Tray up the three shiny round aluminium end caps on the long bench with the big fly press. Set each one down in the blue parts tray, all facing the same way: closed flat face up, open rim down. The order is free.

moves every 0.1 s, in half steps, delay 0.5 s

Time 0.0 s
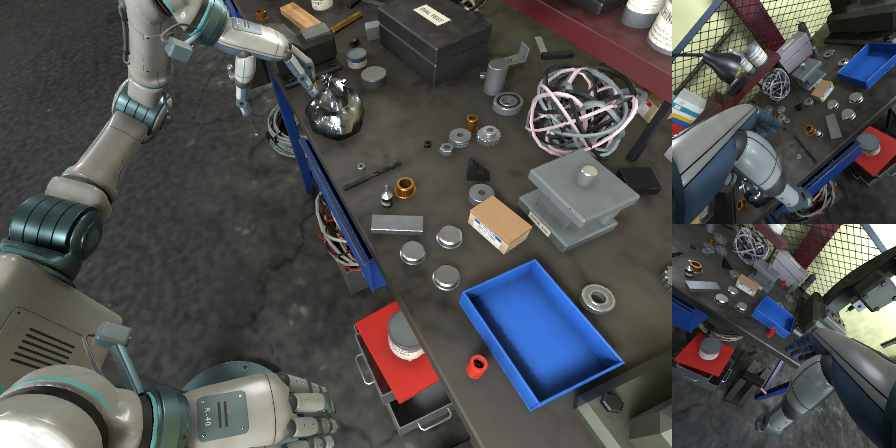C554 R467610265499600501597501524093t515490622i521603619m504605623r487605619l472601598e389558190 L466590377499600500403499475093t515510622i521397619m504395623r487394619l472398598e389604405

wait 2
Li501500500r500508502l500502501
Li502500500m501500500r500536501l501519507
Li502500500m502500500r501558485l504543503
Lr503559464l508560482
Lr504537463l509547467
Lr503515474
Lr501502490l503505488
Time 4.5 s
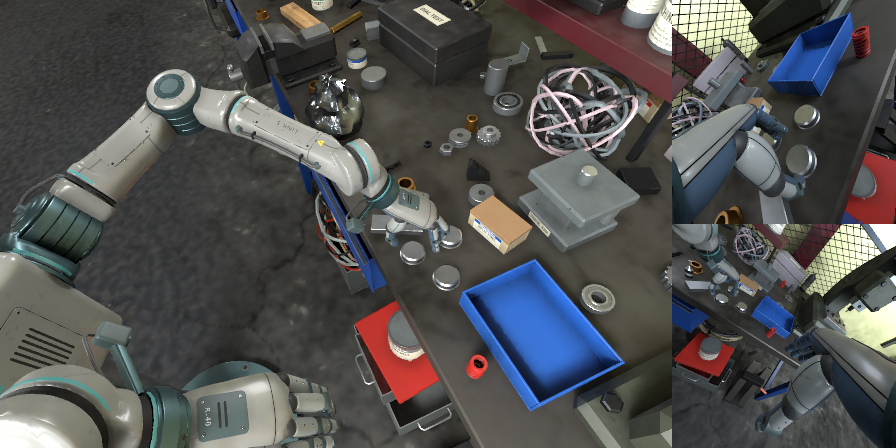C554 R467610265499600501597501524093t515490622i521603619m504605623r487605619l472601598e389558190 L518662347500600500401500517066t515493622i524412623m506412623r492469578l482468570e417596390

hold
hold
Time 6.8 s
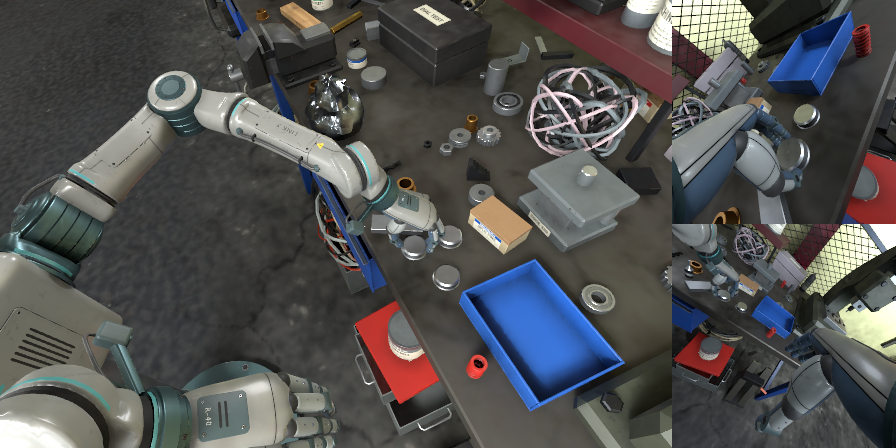C554 R467610265499600501597501524093t515490622i521603619m504605623r487605619l472601598e389558190 L519657346503600499401504517042t515484622i524425623m506428623r492471569l483469561e415595392

L567502430497502487500
L567502430497500487500
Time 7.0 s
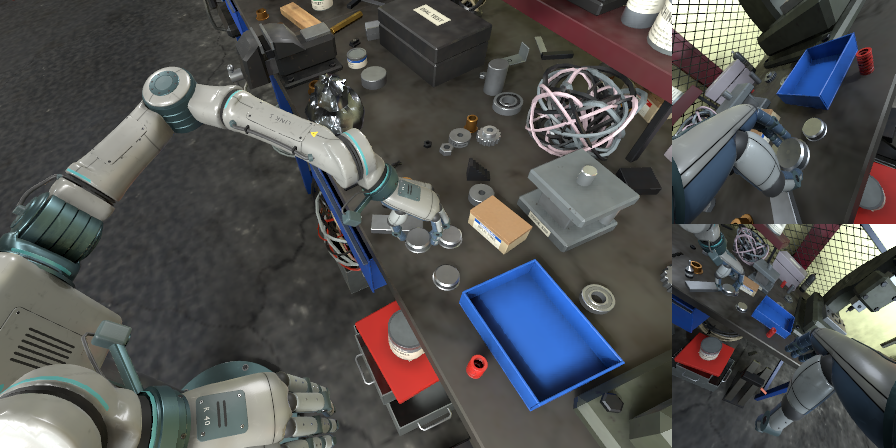C554 R467610266499600500597500524093t515490622i521603619m504605623r487605619l472601598e389558190 L522650343508600499402508518042t515484622i524425623m506428623r492471569l483469561e419593388

L567504430499500487500
L567502430499500487500
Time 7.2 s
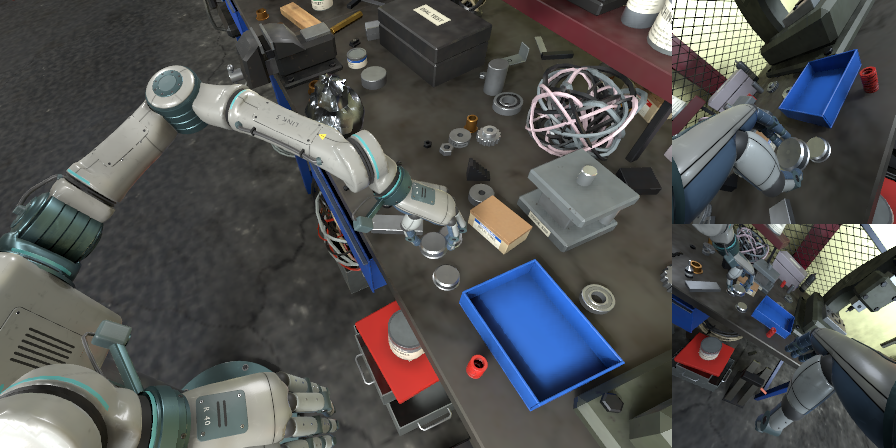C554 R467610265499600500597501524093t515490622i521603619m504605623r487605619l472601598e389558190 L529647335511599498402511518042t515484622i524425623m506428623r492471569l483469561e425591382

L566502432497502487500
L562502439497502487500e534536420
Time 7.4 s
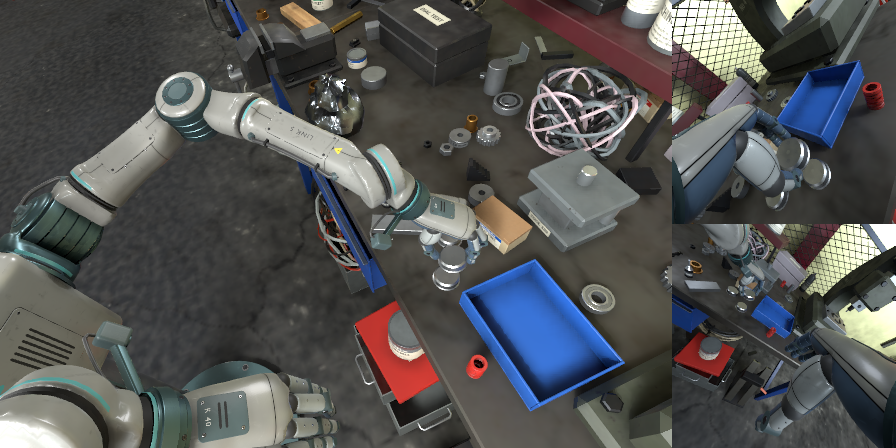C554 R467610266499600500597501524093t515490622i521603619m504605623r487605619l472601598e389558190 L536648327515599497403516519042t515484622i524425623m506428623r492471569l483469561e431591375

L557502444499500487500
L546504454499500487500
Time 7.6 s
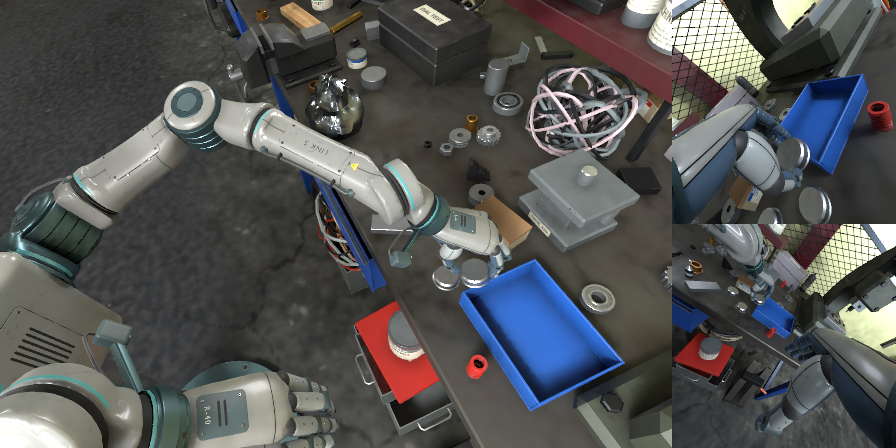C554 R467610266499600500597501524093t515490622i521603619m504605623r487605619l472601598e389558190 L544648319520598496404520519042t515484622i524425623m506428623r492471569l483469561e436592366

L536502463499500487500
L524502477499500489500
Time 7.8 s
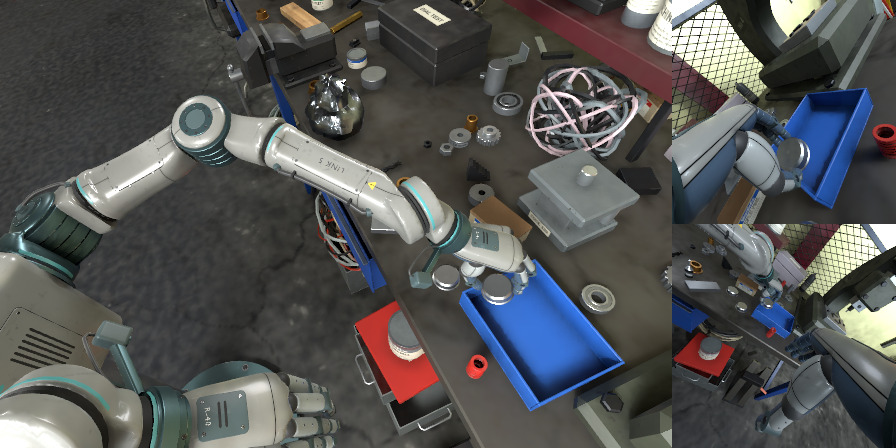C554 R467610265499600500597501524093t515490622i521603619m504605623r487605619l472601598e389558190 L551648311524597495405524519042t515484622i524425623m506428623r492471569l483469561e440594357

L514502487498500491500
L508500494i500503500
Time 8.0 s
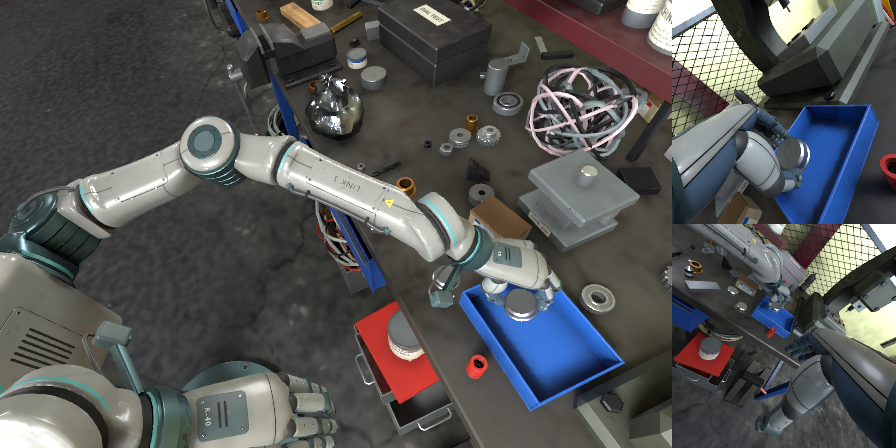C554 R467610265499600500597501524093t515490622i521603619m504605623r487605619l472601598e389558190 L557648305528596494406528520042t515484622i524425623m506428623r492471569l483469561e444599348

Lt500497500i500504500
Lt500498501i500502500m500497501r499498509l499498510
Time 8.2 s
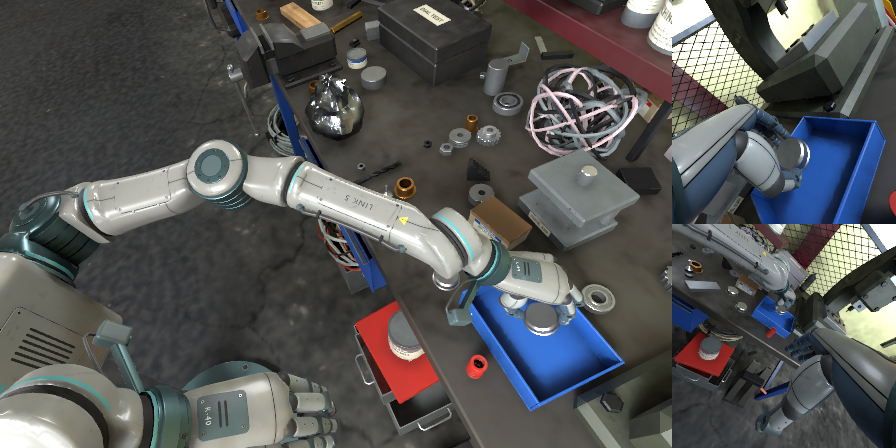C554 R467610265499600500597501524093t515490622i521603619m504605623r487605619l472601598e389558190 L562648299532595493407532520042t515484622i524425623m506428623r492471569l483469561e445601341

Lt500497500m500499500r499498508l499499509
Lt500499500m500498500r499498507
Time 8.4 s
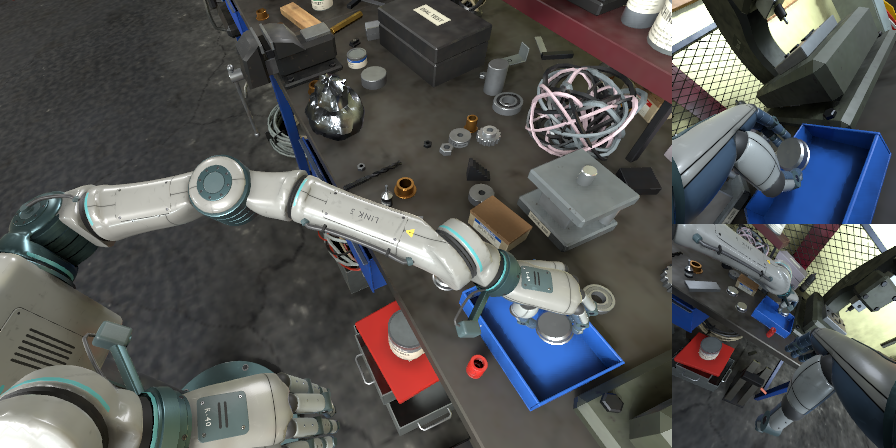C554 R467610265499600500597501524093t515490622i521603619m504605623r487605619l472601598e389558190 L564648297535593493409536520036t515480621i524426623m506431622r492471569l483469561e445603339

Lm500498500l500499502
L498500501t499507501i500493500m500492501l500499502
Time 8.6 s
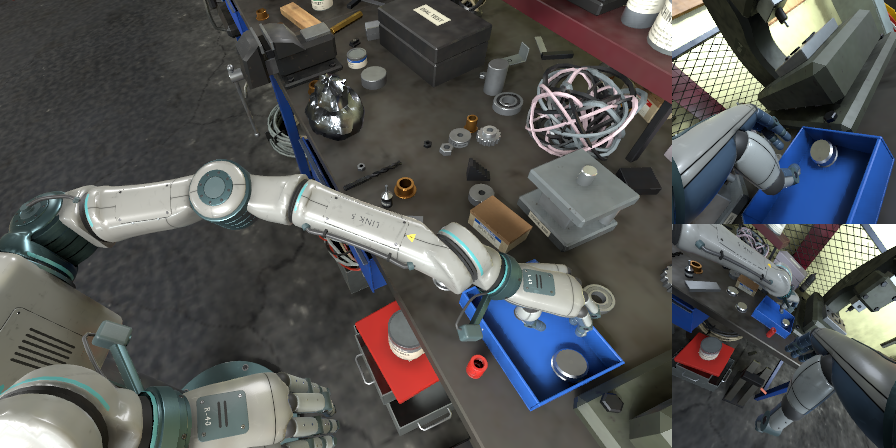C554 R467610266499600500597501524093t515490622i521603619m504605623r487605619l472601598e389558190 L565648297536593492409537519032t515477621i524428623m506432622r492471569l483469561e445603338

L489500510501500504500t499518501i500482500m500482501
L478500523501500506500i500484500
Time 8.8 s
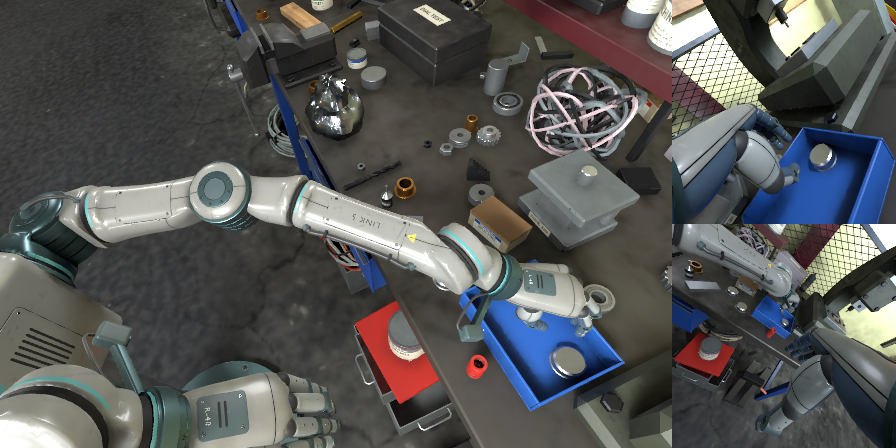C554 R467610265499600501597501524093t515490622i521603619m504605623r487605619l472601598e389558190 L565648296536593492409537519031t515476622i523430623m506431622r492470574l482469566e445603338

L463498540501498511500
L448500553502498515500l501500500
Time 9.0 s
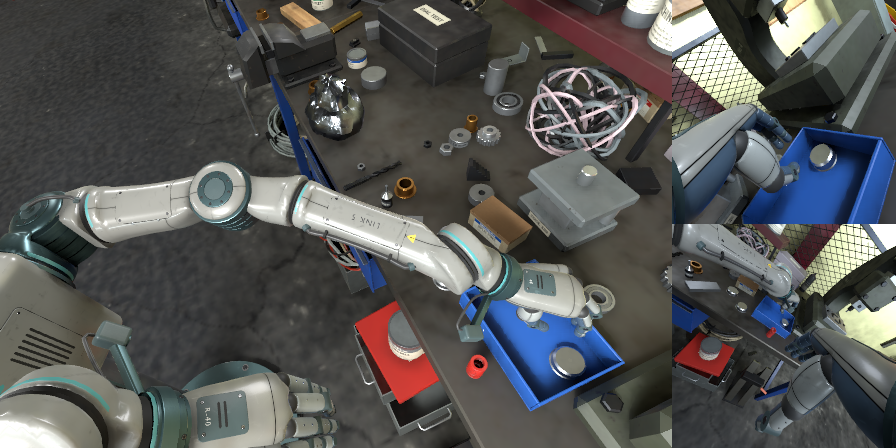C554 R467610265499600501597501524093t515490622i521603619m504605623r487605619l472601598e389558190 L565648297536593492409537519030t516475621i524429623m506430622r491469578l482468569e445603338

L438500561502500517500
L432500566502500517500e466476588
